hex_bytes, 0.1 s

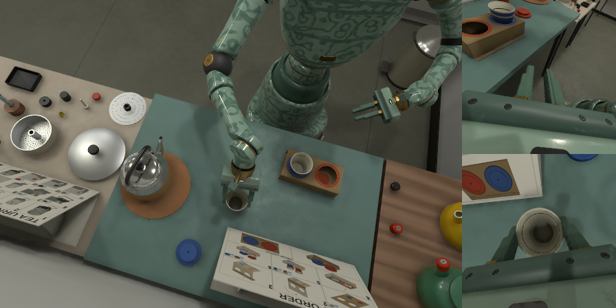R 62 947 182, -8 83 -55, -99 1 15, 67. L 482 928 483, -91 38 -19, -20 1 98, 19. Base. Camera 1019, 4 94 34, 100 -5 0

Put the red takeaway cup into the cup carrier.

8127FF7E880080080066D800800800800800800D4C800800800
